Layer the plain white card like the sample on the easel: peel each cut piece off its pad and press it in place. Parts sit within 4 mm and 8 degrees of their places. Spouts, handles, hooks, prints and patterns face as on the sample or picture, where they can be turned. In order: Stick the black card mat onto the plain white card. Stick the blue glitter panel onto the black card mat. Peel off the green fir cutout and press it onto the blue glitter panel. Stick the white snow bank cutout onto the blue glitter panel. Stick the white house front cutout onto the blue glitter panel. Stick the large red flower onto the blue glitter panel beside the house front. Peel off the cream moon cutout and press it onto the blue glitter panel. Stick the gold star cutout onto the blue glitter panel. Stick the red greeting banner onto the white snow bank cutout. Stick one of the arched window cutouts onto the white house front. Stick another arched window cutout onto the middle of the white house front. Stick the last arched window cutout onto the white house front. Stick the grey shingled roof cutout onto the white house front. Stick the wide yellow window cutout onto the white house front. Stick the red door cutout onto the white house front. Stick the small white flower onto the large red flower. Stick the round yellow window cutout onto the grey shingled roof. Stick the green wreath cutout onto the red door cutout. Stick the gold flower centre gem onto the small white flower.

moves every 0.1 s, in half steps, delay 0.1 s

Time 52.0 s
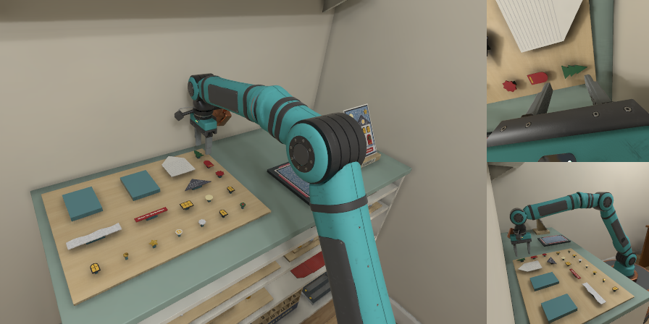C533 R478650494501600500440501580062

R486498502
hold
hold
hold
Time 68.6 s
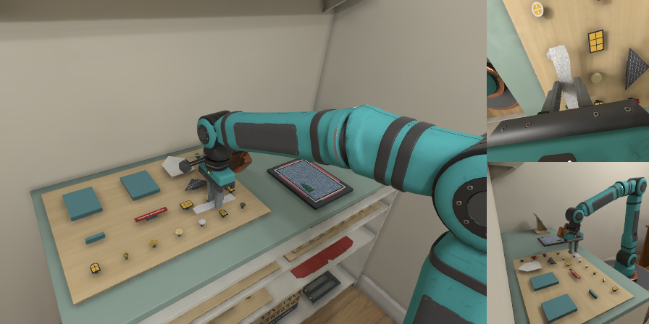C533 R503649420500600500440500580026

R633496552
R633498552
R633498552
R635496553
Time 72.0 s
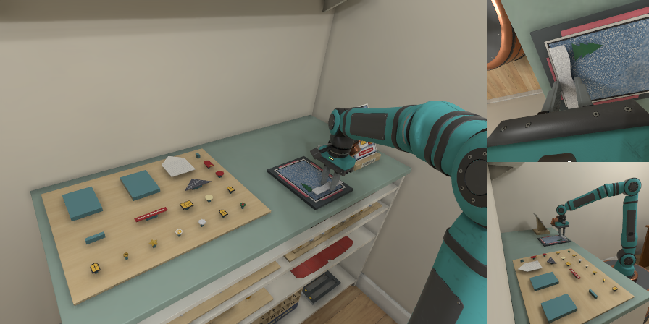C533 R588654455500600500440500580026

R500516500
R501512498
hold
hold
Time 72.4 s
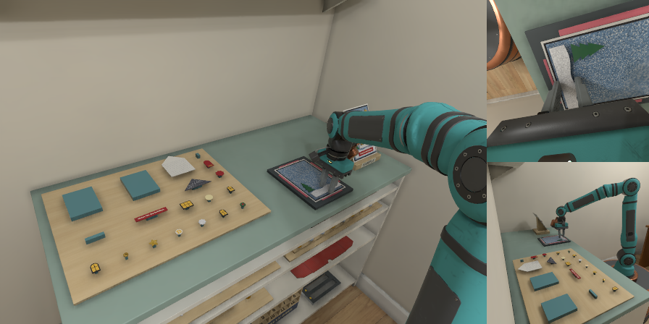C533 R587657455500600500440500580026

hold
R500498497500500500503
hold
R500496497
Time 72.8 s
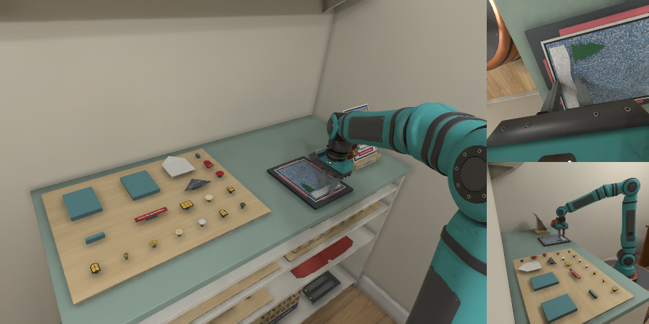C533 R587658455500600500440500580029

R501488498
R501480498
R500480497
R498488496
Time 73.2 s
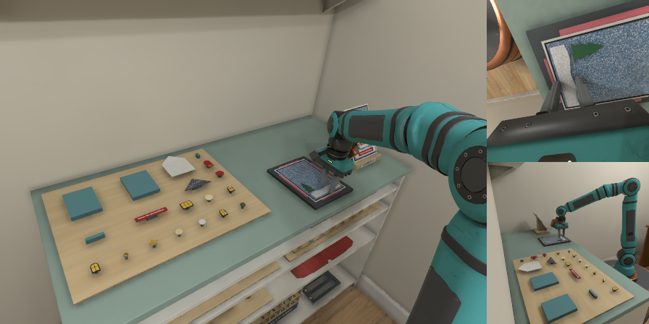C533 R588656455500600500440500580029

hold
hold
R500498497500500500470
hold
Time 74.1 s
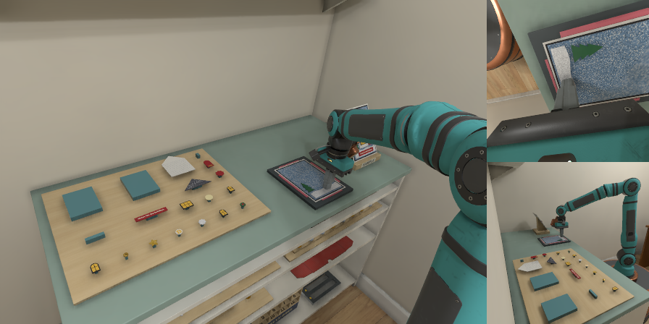C533 R587656455500600500440500580000

hold
hold
hold
R500494497
R500486497
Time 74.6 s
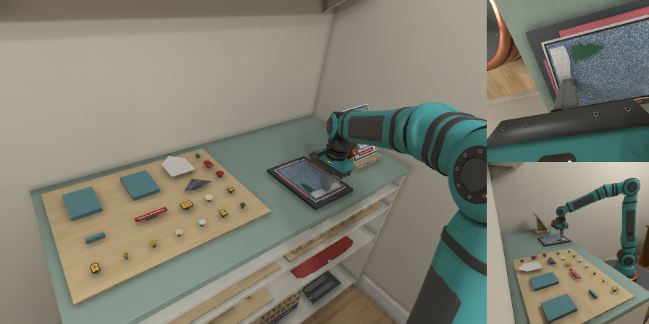C533 R587657455500600500440500580000

R488466499500494500500
R474450501502486501540
R446450504503474500540
R421460509503464500540
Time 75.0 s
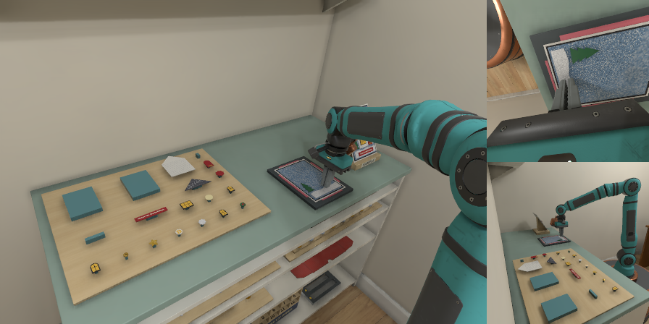C533 R585652455500600500436500577014

R393476514503458500540
R374488515503454500540
R363496516504454502536
R359498515504454502500
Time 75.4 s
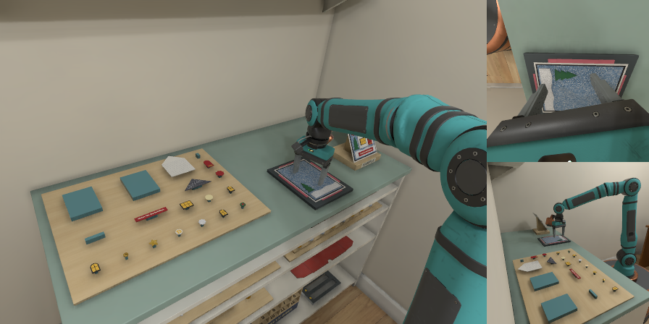C533 R565649458501600502418499557099

R359498514504454502500
R359496516504454500500
R358498515504454500500
R357496516504454500500
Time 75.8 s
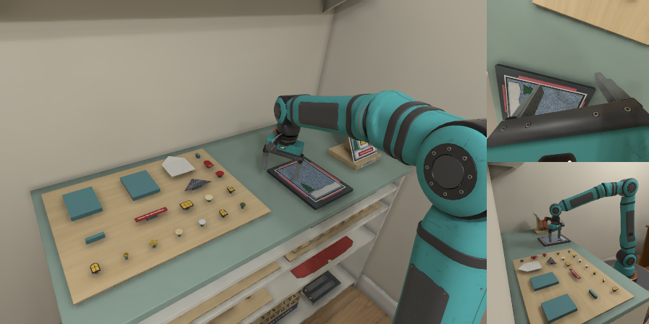C533 R541649461500600504406499534099

R358498516503454501500
R360496516502454501500
R359498517502454502500
R359498515504454502500
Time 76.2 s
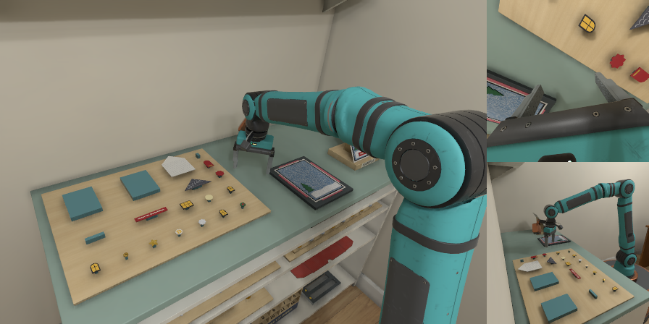C533 R521649464499600505401499512099

R359498516504454502500
R358498516504454502500
R358498516504454502500
R358500516504454501500
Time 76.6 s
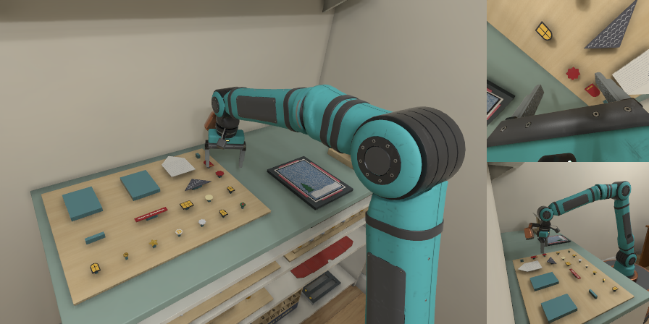C533 R497649467498600507401499485099

R359500517504454501500
R361502517504454501500
R373504514504454501500
R389506511504456502500
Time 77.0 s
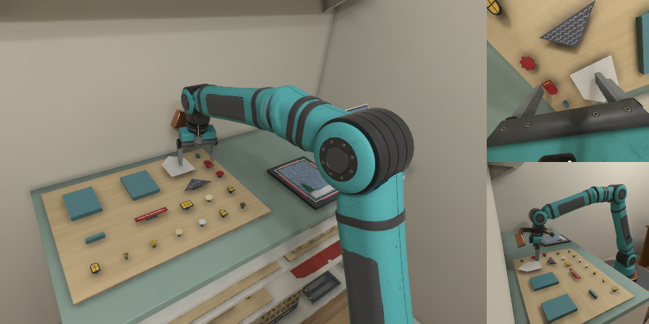C533 R472650470496600508410500457099

R417504507504462502500
R442502506502472501500
R467500501502484501500
R483496499
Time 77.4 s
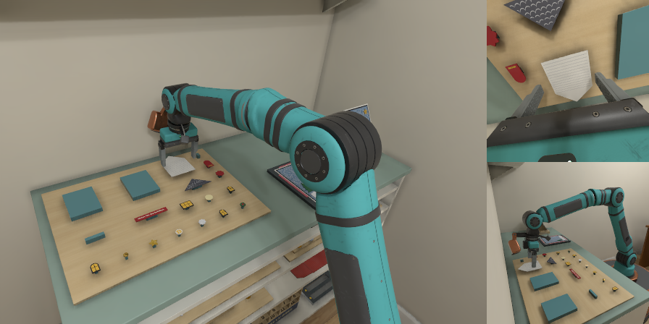C533 R460651472494600508419500441099

hold
hold
R501498498500500500500
R501498498
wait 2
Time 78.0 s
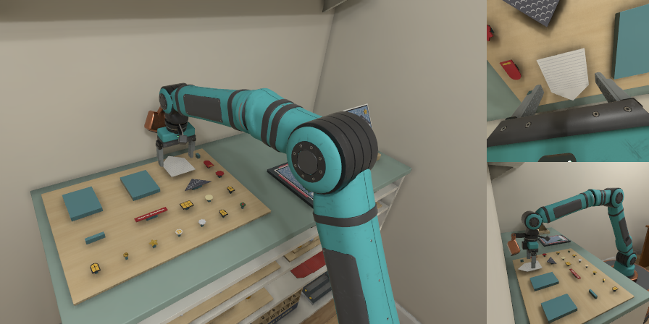C533 R459651472494599508420500440099

R501512498
R502526501
R503532503
R503528503
R503514500
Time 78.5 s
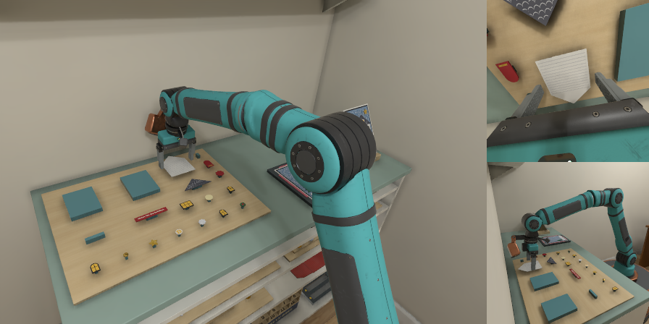C533 R459655472494599508420500440099

hold
hold
hold
R500496497500498500486
hold
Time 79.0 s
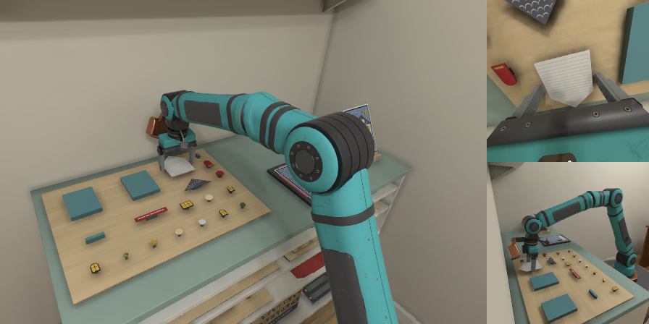C533 R459656472494599508420500440099

hold
hold
R501494498
R501488498
R507476498
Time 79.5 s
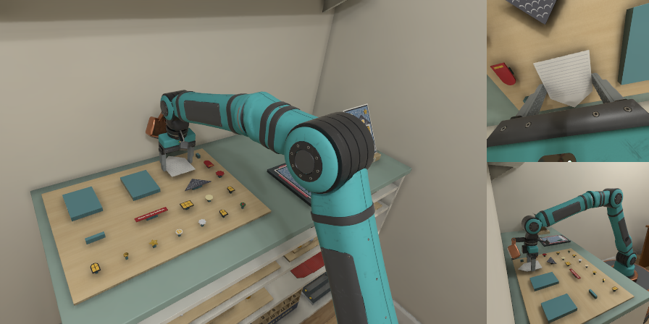C533 R459656472494600508420500439087

R518462497
R542456497
R571460497
R600474496
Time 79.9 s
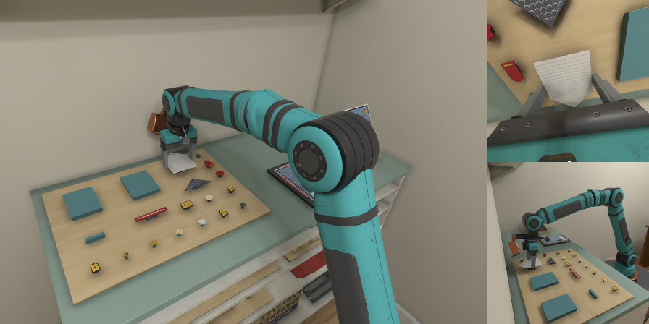C533 R462652472494599508421500439087

R623484498
R637492496
R644496497
R647496497
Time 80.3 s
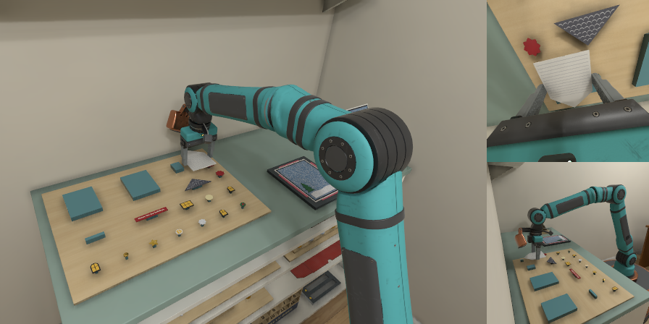C533 R483649472493599508420500439087

R647498494
R647496494
R646496496501502498500
R647498497
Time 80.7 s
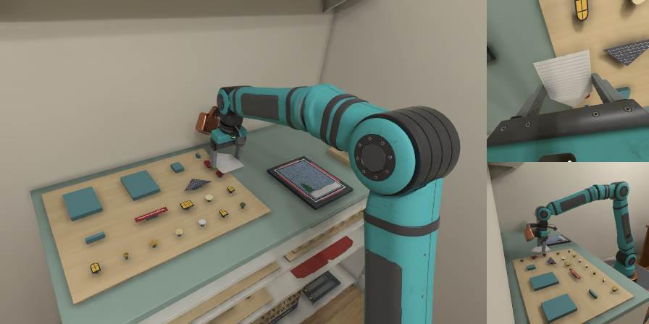C533 R504649472493599508421499439087

R647496497
R647496496
R647496496
R647498496
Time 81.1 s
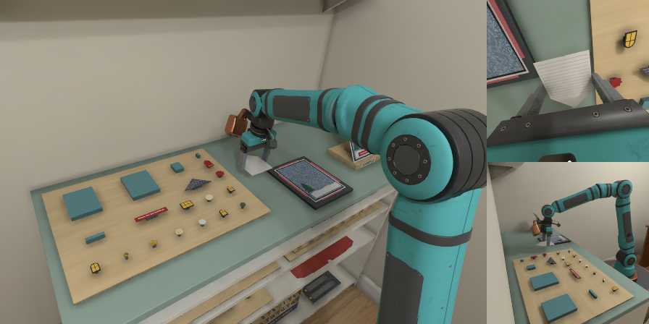C533 R528649472493599508420500440087

R647500496
R647506496
R646510498
R639516497
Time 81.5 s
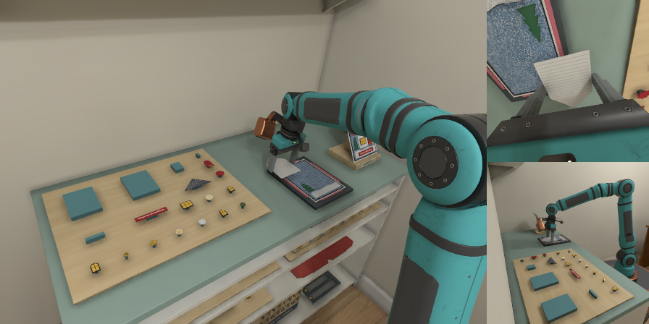C533 R555649472493599508420500440087

R625518498
R600516496
R574512497
R547506497
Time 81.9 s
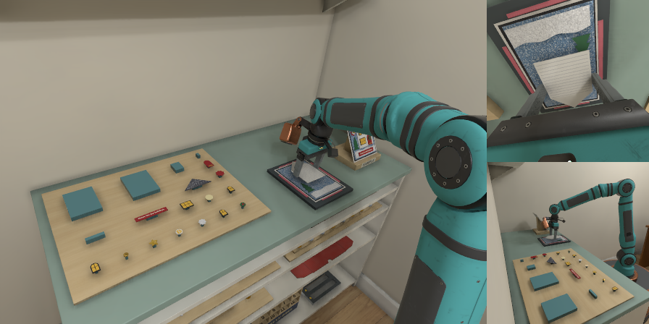C533 R575653471493599508420500440087

R525502498
R513500498500500500500
hold
hold
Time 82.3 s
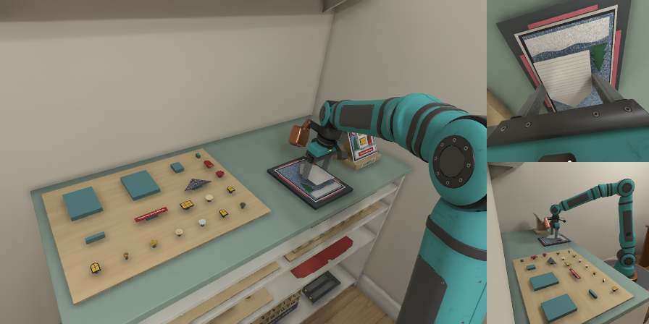C533 R579653471494599508420500440087

hold
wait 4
R500508497
R498516496
R498522496
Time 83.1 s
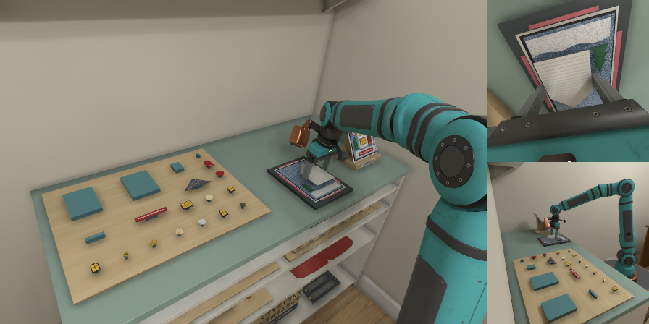C533 R580654471494599508420500440087

R498518496
R500510497
hold
hold
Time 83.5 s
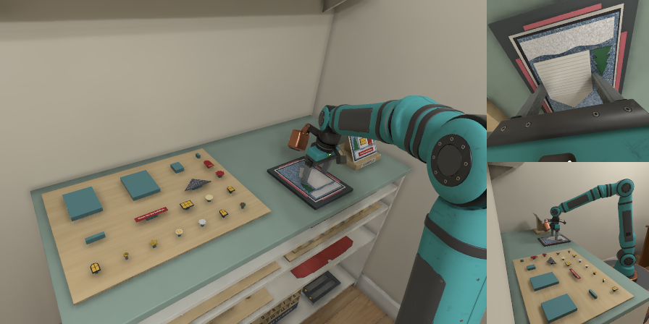C533 R579657471494599508420500440087

R500498500500502500503
hold
R501496498
R501488498
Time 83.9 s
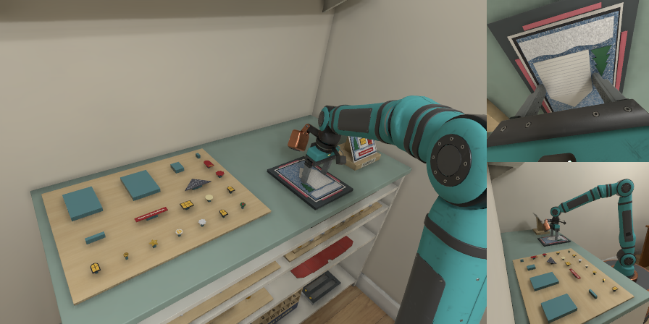C533 R579657471494599508420500441090

R500480497498500499500
R500482497492500494500
R498488499485500487500
R500496500484500487500
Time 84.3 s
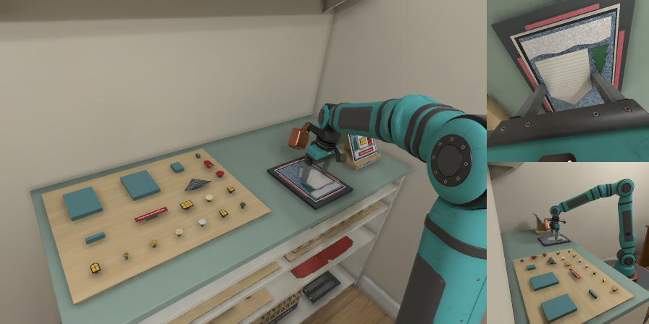C533 R579655471496600506419500441090

hold
hold
R501496496498500499460
R501498496500500500460
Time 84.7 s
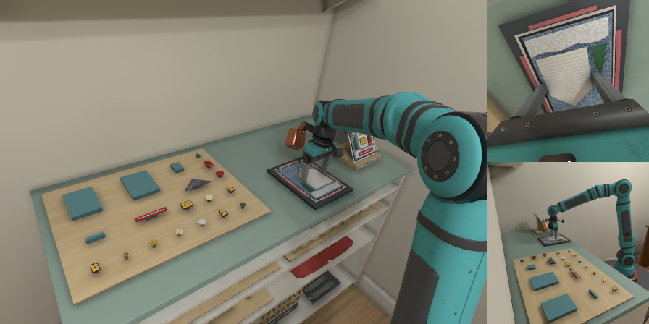C533 R579655472500600500419500441090

R501498498500500500460
R501498498500500500460
R501496498500500500460
R500496497500500500473
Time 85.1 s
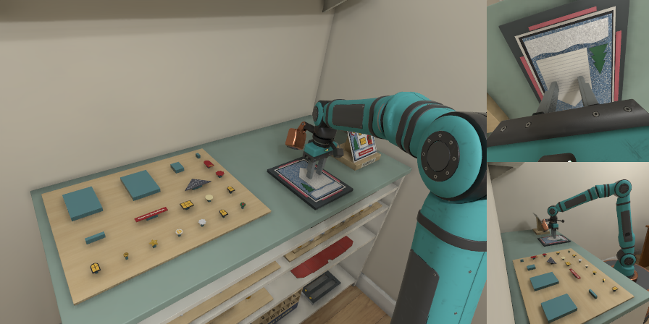C533 R579655471501600500419500441016

hold
hold
R501500498
R501508498
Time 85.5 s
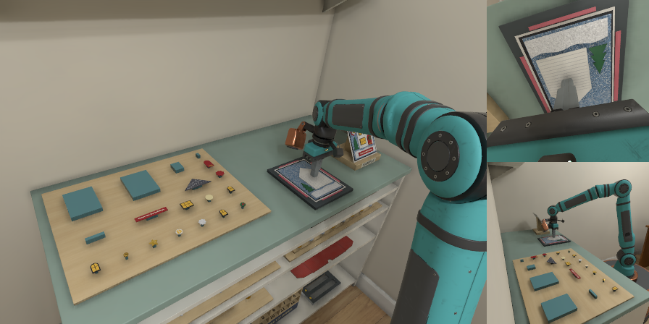C533 R579655471501600500419500441000

R501514498
R500514497
hold
hold
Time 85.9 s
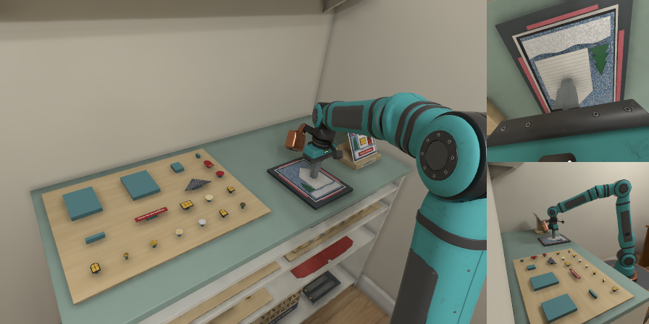C533 R579657471501600500419500441000

hold
R500496497
R500486497499498502500
R491466496499492502500
R478450496500486500540
R452448494500474500500
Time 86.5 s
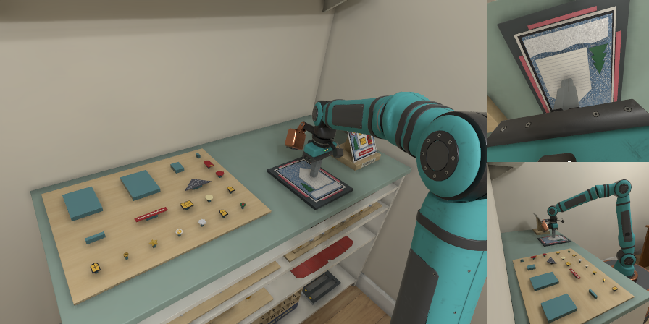C533 R579655471500600499421500439000

R428460494502464501500
R403476491500458500500
R388488490500454500500
R379494487500454500500
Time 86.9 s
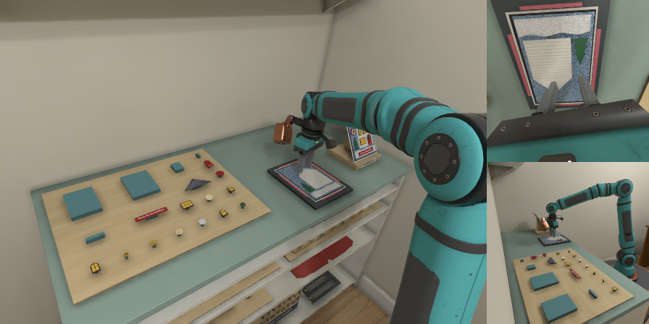C533 R566649471500600500434500425040

R376496488501452502500
R375498486501454502500
R373498489499454503500
R374498487498454501500
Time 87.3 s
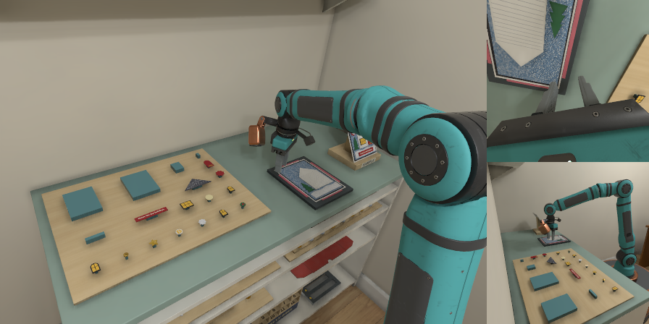C533 R546649469501600500457501410040

R374498488498454501500
R374498487500452500500
R373498487501454502500
R375502489500454502500
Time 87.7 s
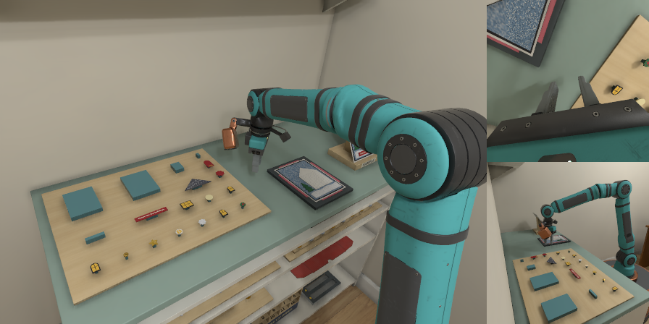C533 R525649467501600500482500402040

R377504488500454502500
R387506489500452502500
R402506490500454502500
R426504492500462502500
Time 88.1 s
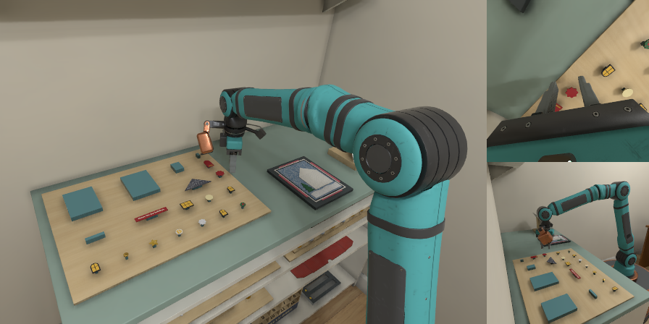C533 R503650466500600500512500401040

R448502494500472500500
R470500497500484500500
hold
hold
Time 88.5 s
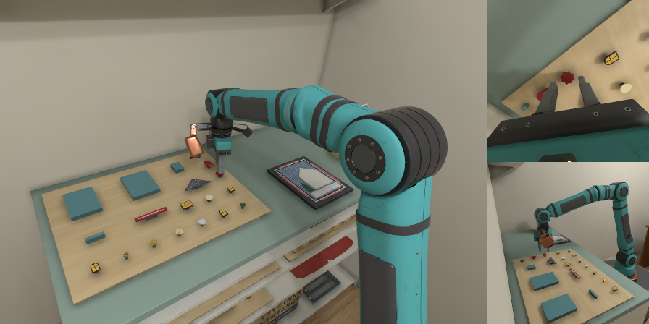C533 R497651465501600500525500403040

hold
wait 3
R501512496
R501526496
R501532496
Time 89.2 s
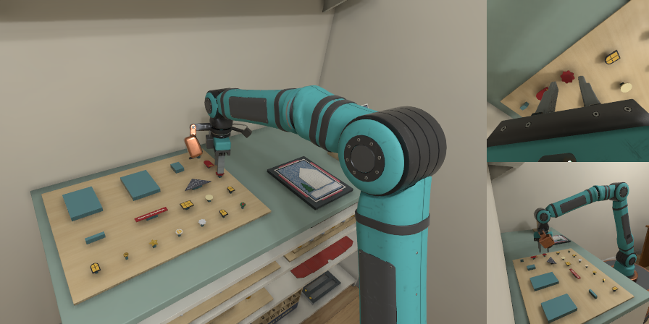C533 R496653465500600500525500403040

R500528498
R500516498
hold
hold
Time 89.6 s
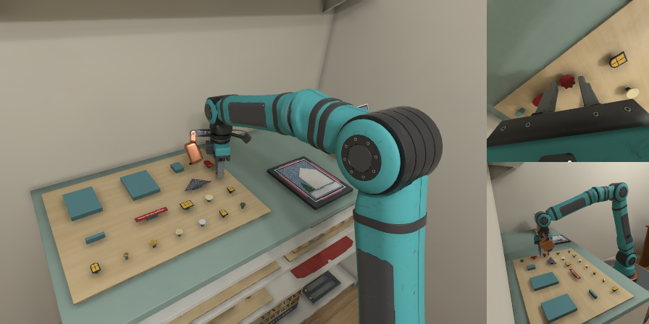C533 R496656465500600500525500403040

hold
R500498498500500500486
hold
hold
hold
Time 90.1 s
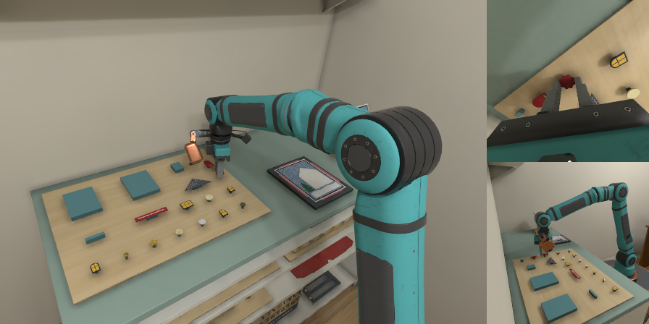C533 R496657465500600500525500403028

R500496498
R500490498
R503482497
R511468497
R526456496
R552456499
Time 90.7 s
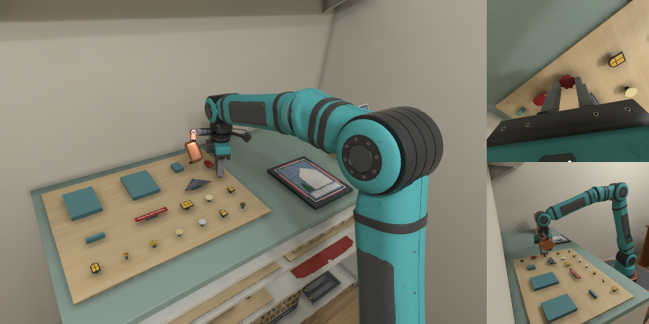C533 R497654465500600500525500403028

R577464497
R604480498
R620490498
R632494499
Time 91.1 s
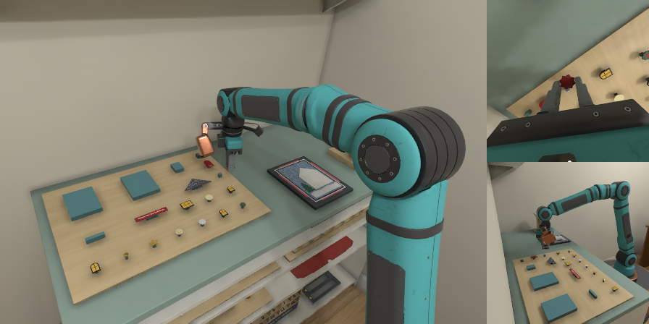C533 R510649465500600500525500403028

R635498498
R635500498
R635504498
R635508498
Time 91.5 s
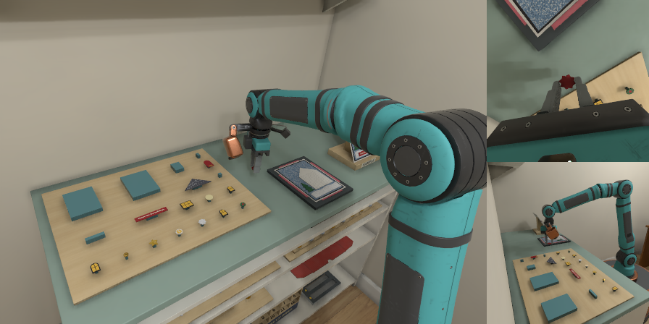C533 R532649465500600500525500403028

R633514497
R622518499500502500500
R606518499
R581516498
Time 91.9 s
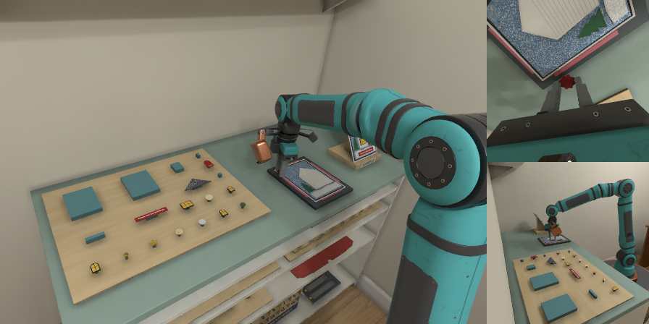C533 R553652465499600500525500403028

R556510498
R534504496
hold
R507498498
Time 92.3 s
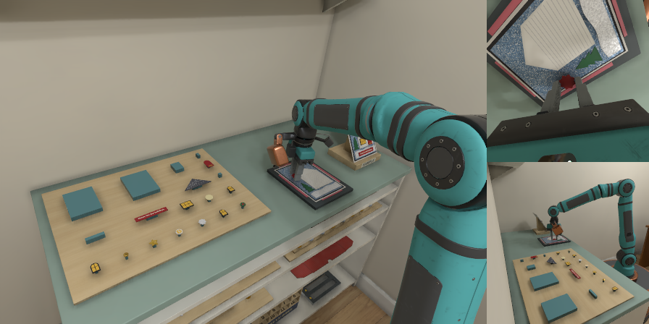C533 R562654465499600499524500403028

hold
hold
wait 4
R500506498
R500516498
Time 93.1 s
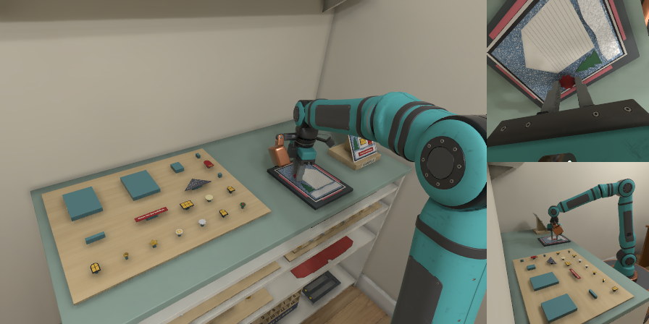C533 R563654465500600500524500403028

R499520498
R499518498
hold
R500504498
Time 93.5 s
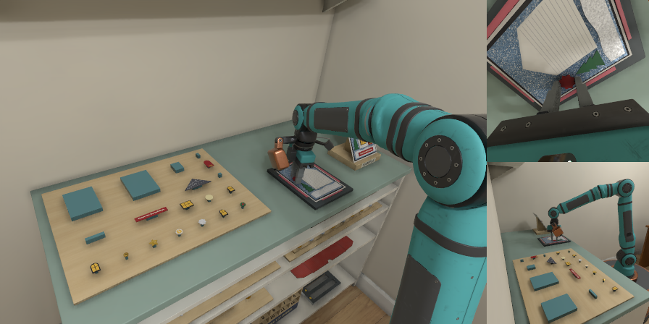C533 R563657465500600500524500403028

hold
hold
hold
R500498498500500500503
hold
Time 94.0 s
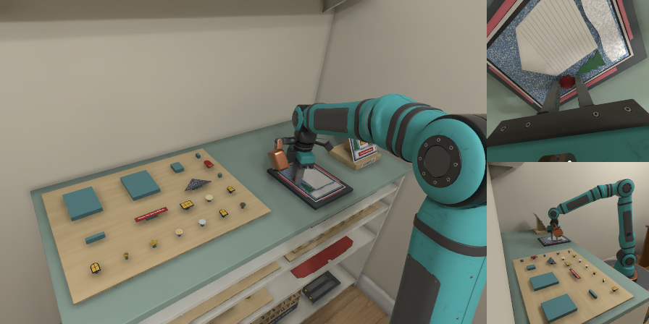C533 R563658465500600500524500403029

R500492498
R500484498
R502480499
R506484500
